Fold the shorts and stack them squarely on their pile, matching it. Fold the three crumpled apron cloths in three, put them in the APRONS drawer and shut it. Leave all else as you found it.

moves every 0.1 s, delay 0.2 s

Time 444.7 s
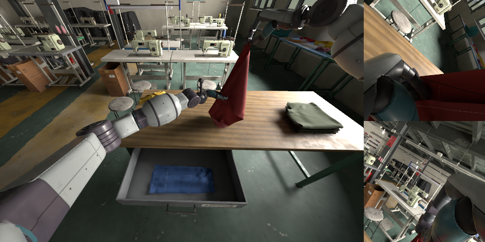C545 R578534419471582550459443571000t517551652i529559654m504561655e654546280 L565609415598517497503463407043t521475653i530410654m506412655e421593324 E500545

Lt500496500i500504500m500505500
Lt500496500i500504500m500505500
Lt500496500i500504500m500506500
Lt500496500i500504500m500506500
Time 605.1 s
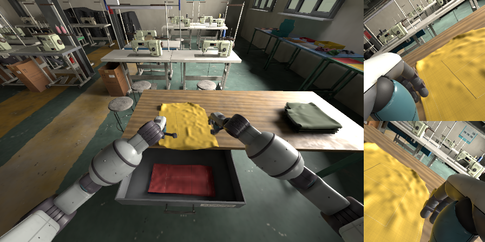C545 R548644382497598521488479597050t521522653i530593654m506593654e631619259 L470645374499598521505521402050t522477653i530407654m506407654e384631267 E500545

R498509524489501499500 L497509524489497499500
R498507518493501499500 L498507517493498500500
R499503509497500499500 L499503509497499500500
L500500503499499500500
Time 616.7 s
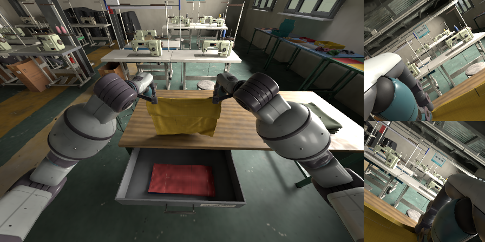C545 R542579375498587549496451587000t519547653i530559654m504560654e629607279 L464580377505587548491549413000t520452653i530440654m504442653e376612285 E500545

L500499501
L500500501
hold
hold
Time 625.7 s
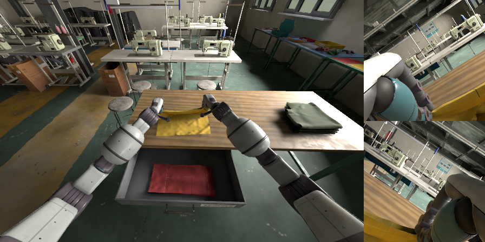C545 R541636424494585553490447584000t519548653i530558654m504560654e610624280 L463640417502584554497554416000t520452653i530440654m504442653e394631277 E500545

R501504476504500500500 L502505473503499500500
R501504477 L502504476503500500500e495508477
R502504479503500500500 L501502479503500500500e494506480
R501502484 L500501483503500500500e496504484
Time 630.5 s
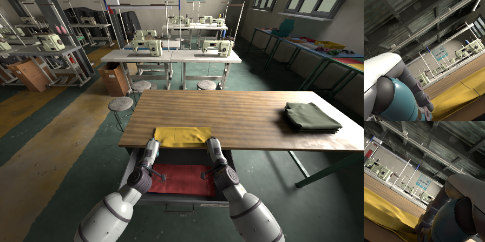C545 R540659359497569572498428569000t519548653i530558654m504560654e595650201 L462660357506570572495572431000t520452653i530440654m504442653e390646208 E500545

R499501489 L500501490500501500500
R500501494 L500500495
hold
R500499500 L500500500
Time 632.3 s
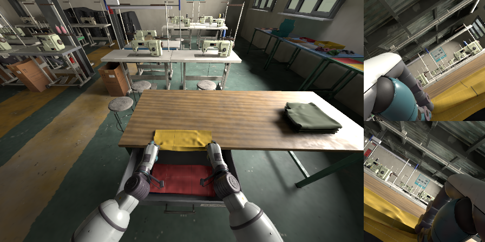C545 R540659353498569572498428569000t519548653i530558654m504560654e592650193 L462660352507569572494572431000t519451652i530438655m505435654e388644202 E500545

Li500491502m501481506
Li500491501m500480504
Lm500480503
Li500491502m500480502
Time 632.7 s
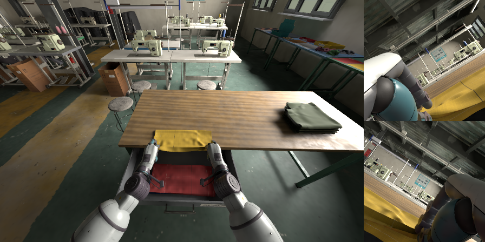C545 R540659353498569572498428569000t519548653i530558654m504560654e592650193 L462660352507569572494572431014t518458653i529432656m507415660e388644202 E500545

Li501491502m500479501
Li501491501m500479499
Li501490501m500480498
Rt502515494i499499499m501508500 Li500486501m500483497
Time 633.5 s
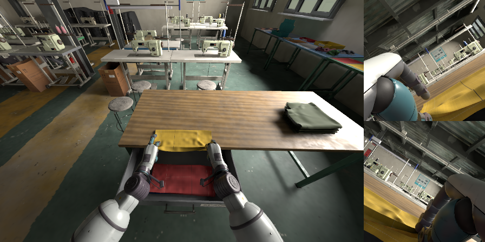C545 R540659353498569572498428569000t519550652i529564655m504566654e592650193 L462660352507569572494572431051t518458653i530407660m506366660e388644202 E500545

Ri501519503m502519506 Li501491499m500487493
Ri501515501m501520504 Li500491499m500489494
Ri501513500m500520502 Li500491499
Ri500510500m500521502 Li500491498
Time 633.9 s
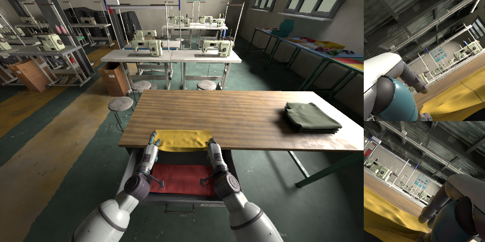C545 R540659353498569572498428569023t518543652i529586659m506587660e592650193 L462660352507569572494572431065t518458653i530395659m506349652e388644202 E500545

Ri500509500m500521500 Li500490498
Ri500509500m500521499
Ri501510499m500519497 Li501491498
Ri501511499m500517496 Li501490498
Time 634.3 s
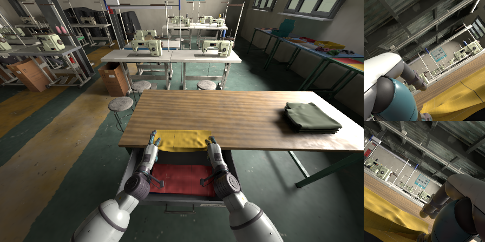C545 R540659353498569572498428569043t518542652i530598660m507613663e592650193 L462660352507569572494572431072t518458653i530387658m506342648e388644202 E500545

R500500499i501514498m500515495 Li501491497
R500500495i501514497m500514494 L500500496i500490497
R499500491i500512497m500514494e501498491 L501500492i501485494
R499500485i500509497m500514493e500497486 L501500488500500501500i501485494
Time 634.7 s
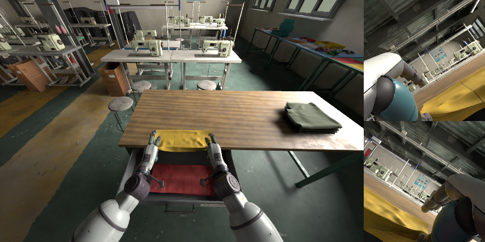C545 R540659353498569572498428569061t518542652i531612658m506637659e592650193 L462660352507569572494572431078t518458653i531375655m506342648e388644202 E500545

R499502482i500509498m500513494e497496481 L501502487i501491496
R500509483i501509498e491497478 L501508489i501492496
R500515486i501509497e485499479 L500515492i501491495
R499521491i501510496e482501483 L500521495i501489494
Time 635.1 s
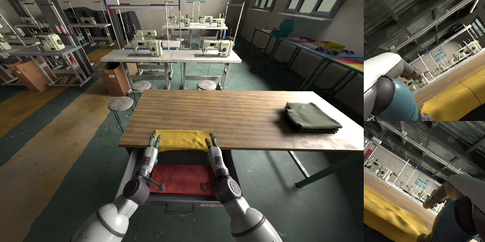C545 R539659348497569572498428569075t518542652i531621656m506654650e592648187 L462660347506570572493572431086t518458653i532360649m506342648e388643198 E500545

R499522496e481502488 L500522499
R500521501e481504493 L500521502
R500521502i500508497e481504496 L500521505i500499499
R500517503i500508496e485504498 L501516506
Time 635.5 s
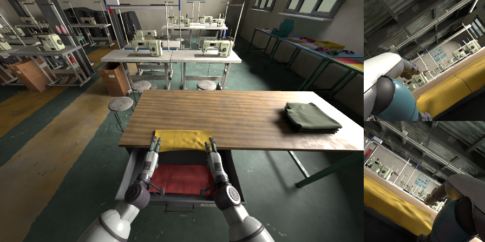C545 R539666344498569572498428569081t518542652i531629654m506658649e585648181 L462668345506570572493572431092t518458653i533348643m506342648e393644193 E500545

R500511504i500508496e489503500 L500510505
R500506502i501508496e495502501 L500506502
R500502501e499500501
Ri501508496e501500500 L500500500
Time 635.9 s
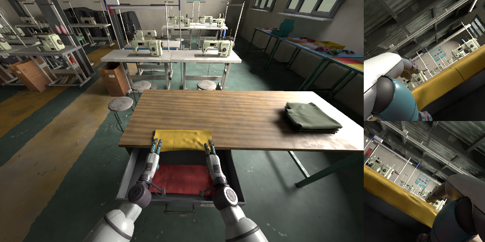C545 R539673345498569572498428569083t518543652i531634652m506658649e578650179 L462674347506570571493572431092t518458653i533348642m506342648e397646193 E500545

Ri500508496
Ri500508496
Ri500508496 L500500501
R500501503i501508496 L500502504
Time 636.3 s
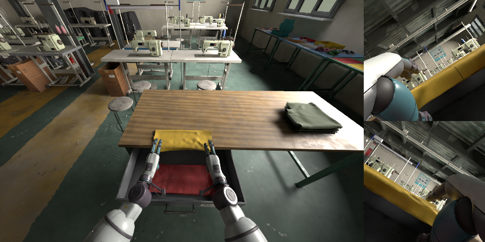C545 R539674345498569572498428569085t518543652i532639650m506658649e578650180 L462675347506570571493572431092t518458653i533347642m506342648e398647193 E500545

R500503507499500499500i501508496 L500504507499500500500
R500504510i501508495 L500505509
R500504510498500500500i500506496 L500505510498500500500
R500504509498500500500i500505497 L500504510
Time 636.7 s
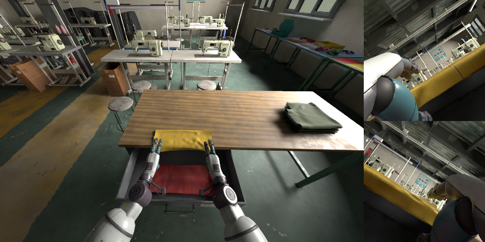C545 R539674346498570572498428570089t518543652i532646646m506658649e579650181 L462675348506570571493571430092t518458653i533347642m506342648e398647195 E500545

R501502509498500500500i500506496 L500502510499500500500
R500501510i500504497 L501502510499500500500
R500500511 L501500512
R500500513i500504498 L500500512e494500515
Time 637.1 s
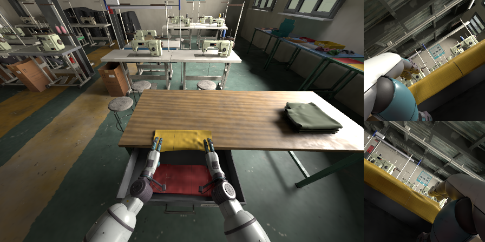C545 R539676350498571570498430571091t518543652i533651644m506658649e582651186 L462677352506571570493570429092t518458653i533347642m506342648e398648199 E500545

R500499514i501505497 L499499513e495499515
R500500513i501503498e507501515 L499499513e497500514
R500499512 L500500512e499501512
R500500509 L501500510e499501510
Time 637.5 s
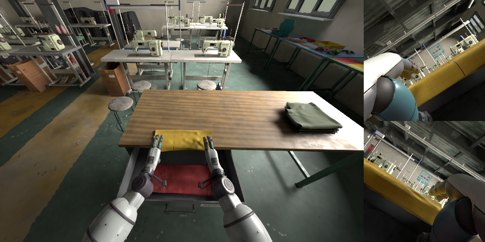C545 R539676356498572570498430572092t518543652i533653642m506658649e584652194 L462677358506572570494570429092t518458653i533347642m506342648e396648206 E500545

R500498507 L500498507e499500507
R500497504 L500497503e500500502
R500494500501500500500 L499494500501500500500e500500498
R500492496502500500500 L500492497502500500500
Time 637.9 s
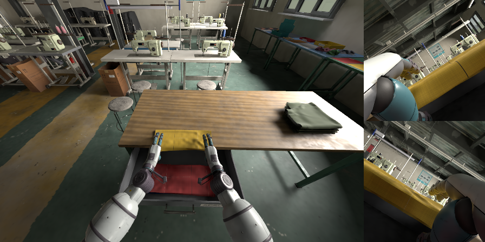C545 R539676359498572570498430572092t518543652i533652642m506658649e585653197 L462677362506572570494570429092t518458653i533347642m506342648e396649209 E500545

R500492494502500500500 L500492494502500500500
R500492493502500500500 L500492493502500500500
R500492493502500500500 L500492493502500500500
R500492494502500500500 L500492493502500500500
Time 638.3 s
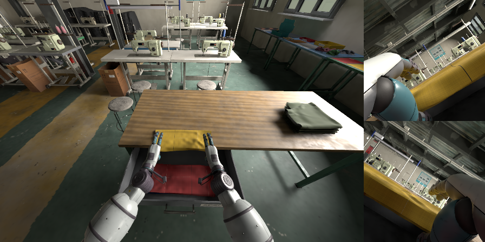C545 R539673359498571571498429570092t518543652i533652642m506658649e585653195 L462675361506570571494571430092t518458653i533347642m506342648e396649208 E500545

R500491495503500500500 L500491495502500500500
R500490497503500500500 L500490497503500499500
R500491497503500500500 L500491497503500499500
R500490499504500500500 L500491498504500500500
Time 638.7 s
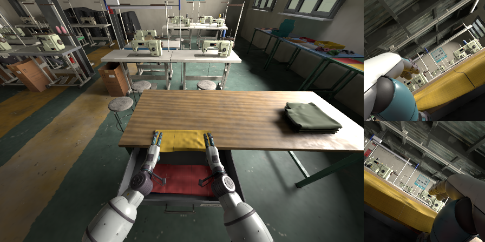C545 R539669356498568573498427568092t518543652i533652642m506658649e583652192 L462671358506568573493573432092t518458653i533347642m506342648e397648204 E500545

R499491499504500500500 L500490499504500500500
R500490499504500500500 L500490499504500500500
R500490499504500500500 L500490499504500500500
L500494499503500500500
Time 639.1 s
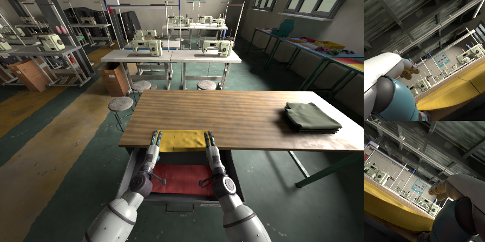C545 R539665356498564576498424564092t518543652i533652642m506658649e578653189 L462667358507565576494576436092t518458653i533347642m506342648e400649201 E500545

R500497500
hold
L500500501
hold
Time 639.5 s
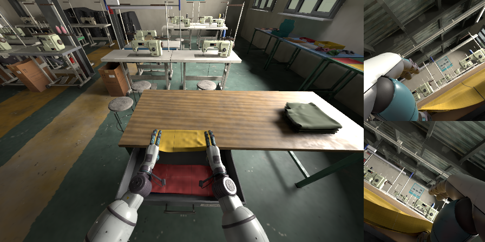C545 R539662355498562579498421562092t518543652i533652642m506658649e575653187 L462664357507562578494579439092t518458653i533347642m506342648e403650199 E500545

hold
hold
Lt501494500i498507505m500514505
Li497518509m499520508
Li498518509m499520507
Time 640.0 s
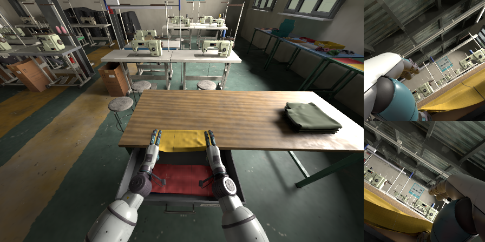C545 R539662355498562579498421562092t518543652i533652642m506658649e575653187 L462664358507562578494579439092t518457653i533348642m506343648e403650199 E500545

Li500519508m498520505
Li503519506m498520504
Li503520505m499520502
Li501520504m500520501
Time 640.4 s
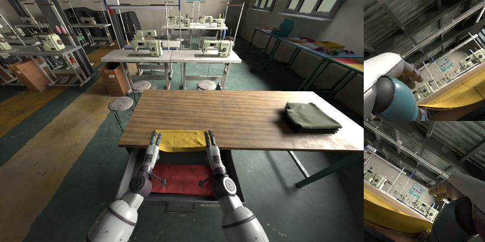C545 R539662355498562579498421562092t518543652i533652642m506658649e575653187 L462664358507562578494579439058t519452653i532374654m504373658e403650199 E500545

Li499520502m501520500
Li499520501m501520498
Li499520500m501519497
Li499520498m501519496
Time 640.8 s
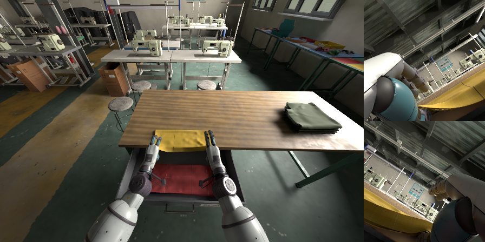C545 R539662355498562579498421562092t518543652i533652642m506658649e575653187 L462664358507562578494579439031t519452653i533400658m504400659e403650199 E500545

Li498519497m501518495
Rt500506501i498490506m500491503 Li498519496m501518494
Ri497482509m499480508 Li499519494m501517492
Rt500505500i498482508m499480507 Li499516494m501516491
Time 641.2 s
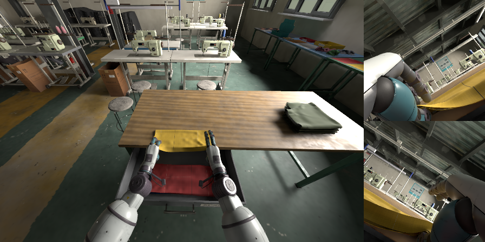C545 R539662355498562579498421562092t518543652i533652643m506658649e575653187 L462664358507562578494579439009t519452653i531422656m506421653e403650199 E500545

Ri500481507m498480505 Li499510495m501515492
Ri502481506m497480504 Li499508495m501512494
Ri503480505m499480503 Lt500497499i500508495
Ri502480503m500480501 Li500507495
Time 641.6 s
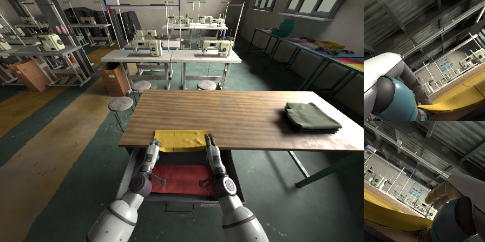C545 R539662355498562579498421562061t518549653i531628653m505632657e575653187 L462664358507562578494579439000t518456654i530438651m507439644e403650199 E500545

Ri500480502m501480500 Li500507495
Ri499480501m501480499
Ri498480499m501481497
Ri498481498m501481496
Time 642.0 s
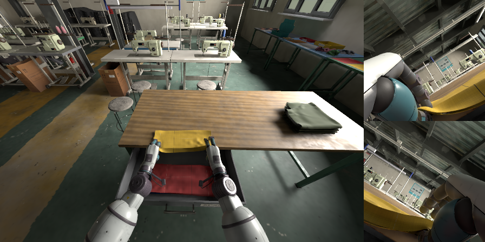C545 R539662355498562579498421562035t518548653i533602658m504606659e575653187 L462664358507562578494579439000t519459655i530442647m508442643e403650199 E500545

Ri498481496m501481495
Ri499481495m501482494
Rt503498501i499493499m501499500 Lt503487497i500484508m498483511
Rt503502500i499496500m500501501 Lt505473491i499492505m498487509
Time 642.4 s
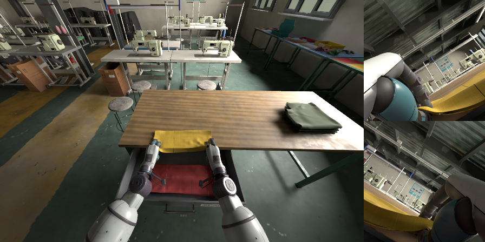C545 R539662355498562579498421562007t518548653i531573654m506578653e575653187 L462664358507562578494579439000t518459655i530443646m508442643e403650199 E500545

Rt503503500i499498501m500500502 Lt506462484i499503499m498494505
Rt501505500i500495500 Lt506465484i499516493m499506498
Rt501504500i500495500m500496500 Lm500508497
Rt501506499i500493499m500496500 Lt506469485
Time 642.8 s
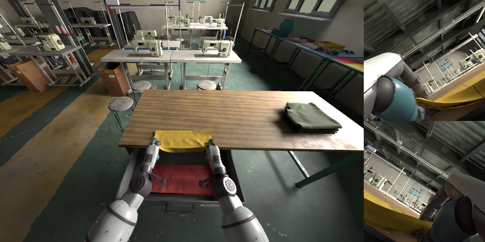C545 R539662355498562579498421562005t521549653i530570655m506578654e575653187 L462664358507562578494579439000t520447651i530430653m506430652e403650199 E500545

Rt501503499i500495499m500495500 Lt506469485i499519492
Ri500498499m500495500 Lm501508497
Ri500498499m500495500
Rt500504499m500495500 Li500520492
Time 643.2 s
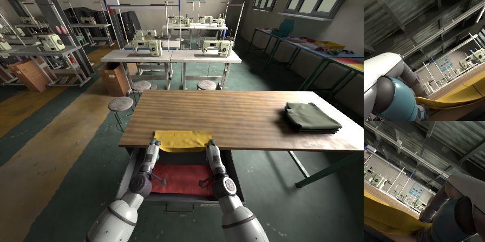C545 R539662355498562579498421562003t521548654i530569656m506574655e575653187 L462664358507562578494579439000t519446652i529429653m506430652e403650199 E500545

Rm500494500
Rm500494499
Rm500493499 Lt507468484
Rm500493499
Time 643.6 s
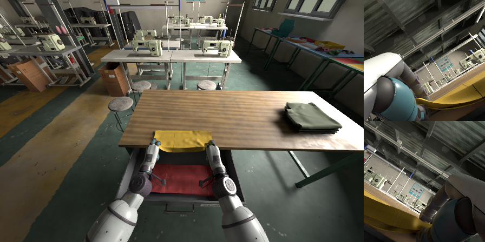C545 R539662355498562579498421562001t521548654i530569656m506568655e575653187 L462664358507562578494579439000t519446652i529429653m506430653e403650199 E500545

Rm500493499
Rt502518494i499488496m501494496
Rt503532488i499479492m501490494
Rt505543480i499473487m502486491
Rm501486492
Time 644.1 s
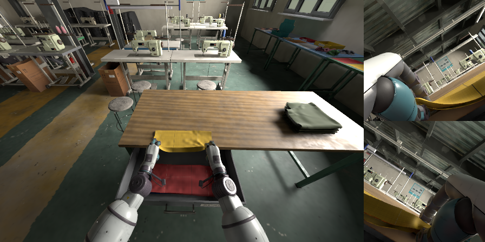C545 R539662355498562579498421562000t521547654i530569655m505565656e575653187 L462664358507562578494579439000t519446652i529429653m506430653e403650199 E500545

hold
hold
hold
Rt506540481
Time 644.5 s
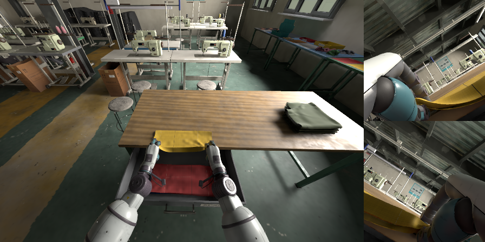C545 R539662355498562579498421562000t520549654i528568655m505566655e575653187 L462664358507562578494579439000t519446652i529429653m506430653e403650199 E500545

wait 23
R500496501 L500495501499500500500
R500491503498501500500 L500490502498500500500e481495513
R500484505495501500500 L500483504496499500500e470491522
R500480506493501500500e552491529 L500480505493499500500
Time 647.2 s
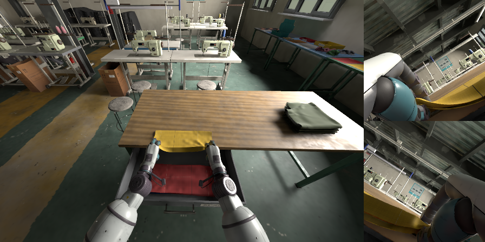C545 R539661356498562579498421562000t520549654i528568655m504565655e575653188 L462663358507562578494578438000t519446652i529429653m506430653e402650199 E500545

R501477506493501500500e547490531 L500476506492499500500
R500478505493500500500 L500478505493500500500
R499483503495500500500 L500482503495500500500
R500487502496500500500 L500487502496500500500
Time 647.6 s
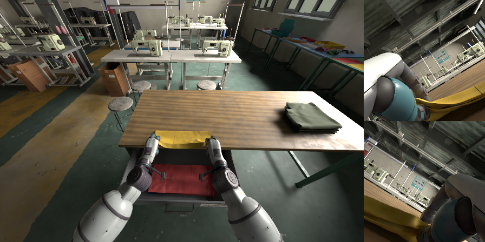C545 R539653358499568573499427568000t520549654i528568655m504565655e592651198 L462655360506569573495573432000t519446652i529429653m506431653e389645210 E500545

R500494501 L500494501
hold
hold
L500499500
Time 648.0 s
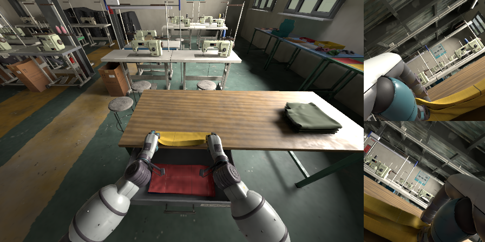C545 R539649358499572570499430572000t520549654i528568655m504565655e600649205 L462650361506572569495570428000t519446652i529429653m506431653e384643217 E500545

hold
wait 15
R500495503499501500500 L500495503499500500500
R499489507497501500500 L500489507497499500500
R499482510496501500500 L499482510495499501500e488493527
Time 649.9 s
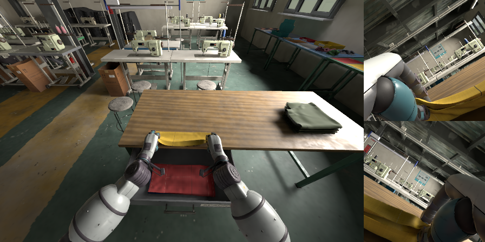C545 R539649359499572569500431572000t520549654i528568655m504565655e600649206 L462650361506572569495569428000t519446652i529429653m506431653e384643218 E500545

R500479511494501500500 L499480511494499501500e486490532
R499475510493501500500 L499476510493499501500
R499472508493501500500e514493538 L499472509493499500500
R499471505493501500500e512493537 L500472506492499501500
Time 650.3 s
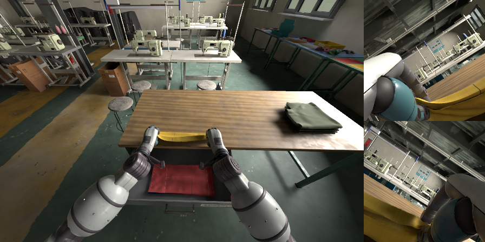C545 R539642362500576565501435576000t520549654i528568655m504565655e603648213 L462643365504576565496565424000t519446652i529429653m506431653e381640226 E500545

R500471503492500500500e508493536 L500471503492499501500
R499468500491500500500e504493536 L500469500491500501500
R499467497490500500500 L500467497490500500500
R499469493489500500500 L500469493490500500500
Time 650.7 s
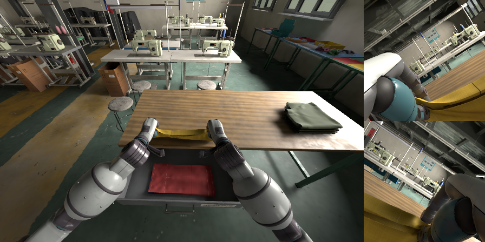C545 R539630364501582557502443582000t520549654i528568655m504565655e607645228 L462631366502583556496556418000t519446652i529429653m506431653e378637239 E500545

R500474489489500500500 L500474489489500500500e495488529
R500483484489500500500 L499484484489501501500
R499494479489501500500 L499494480489501501500
R499502475488501500500 L499502476488500501500
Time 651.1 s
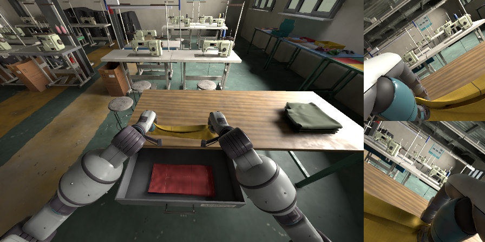C545 R539619360501590544502456590000t520549654i528568655m504565655e608643241 L462620363502590544496544410000t519446652i529429653m506431653e376632251 E500545

R499506474488501500500 L499505475488500501500
R500511479490500500500 L500511480491500500500
R500517485493500500500 L500517487493500500500
R500523490495501500500e504501486 L500523492495500500500
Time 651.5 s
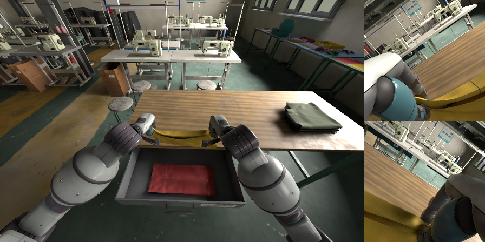C545 R538620349500595530503470595000t520550654i528568655m504565655e607643245 L461621353501595530494530405000t519446652i529429653m506431653e374630254 E500545

R500528492496501500500 L500527494496501501500
R500531495496500500500 L500531495496501501500
R500532497497500500500 L499532498497500500500e497502487
R500530499 L500531499
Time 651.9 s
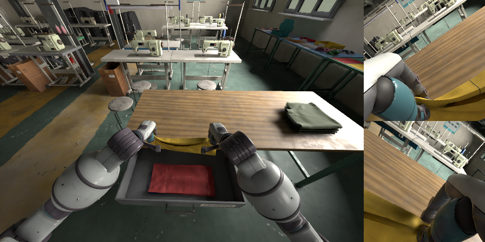C545 R538630345500597523503477597000t520550654i528568655m504565655e608643239 L461631349501597523493523403000t519446652i529429653m506431653e374631250 E500545

R500529499 L500529500499500500500
R500526500500500500500 L500525500
R500523500 L500522500
R500518500 L500518500
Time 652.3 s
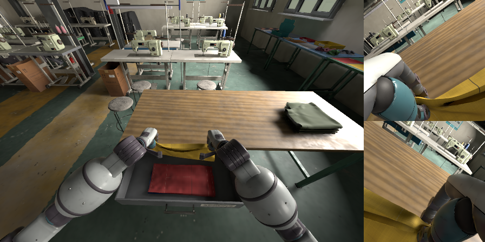C545 R538642344501598521503479598000t520550654i528568655m504565655e608645231 L461644348501598520494520402000t519446652i529429653m506431653e373632244 E500545

R500513500 L500514500
R500507500
L500503500
hold
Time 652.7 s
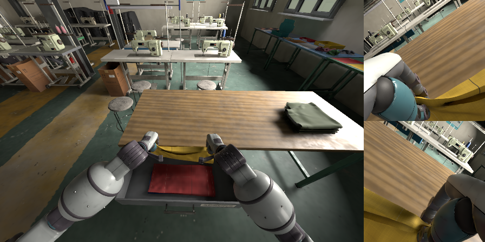C545 R538649344501598521503479598000t520550654i528568655m504565655e608645227 L461650348501598520494521402000t519446652i529429653m506431653e374633240 E500545

hold
hold
hold
R500499500
hold
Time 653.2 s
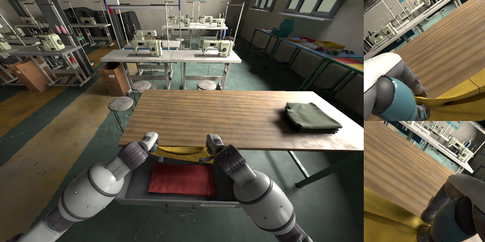C545 R538650344501598521504479598000t520550654i528568655m504565655e608645226 L461651348501598521494521402000t519446652i529429653m506431653e374633240 E500545

hold
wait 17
R501503506500499500500 L500503500500499500500
R502506512500497500500 L500506500500497500500
R502510514499496500500e509494509 L500510500500496500500
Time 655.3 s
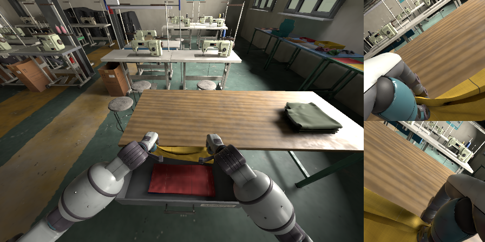C545 R538649344501598521503479598000t520550654i528568655m504565655e608645226 L461651348501598521494521402000t519446652i529429653m506431653e374633240 E500545

R502512511499496500500 L500511500500496500500
R501513501500497500500 L500513497
R501514490 L499514492
R500512482 L499513486501500500500
